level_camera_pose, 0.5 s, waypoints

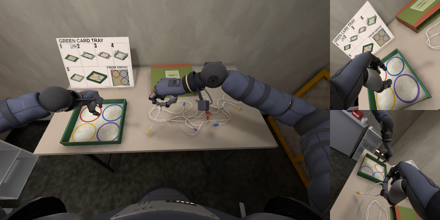R -24 409 317, -33 94 5, -94 -33 13, 0, tips 17 39 107, 19 52 108, 6 45 64, -10 43 57, -22 41 52. L -292 486 352, 0 100 0, 3 0 -100, 16, tips 15 -25 124, 15 -68 125, 6 -44 75, -10 -40 66, -22 -39 60. Base. Head 0 54. Camera 1463, 0 81 58, 100 0 0
R494602329467594505406467513000t500500500i500500500m500500500r500500500l500500500 L427622338500600500503500400016t500500500i500500500m500500500r500500500l500500500 B500500500 E500500

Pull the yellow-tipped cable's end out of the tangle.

R494601329466594505407466513000t501505497i501496498l501499500 Li500499500m500500499
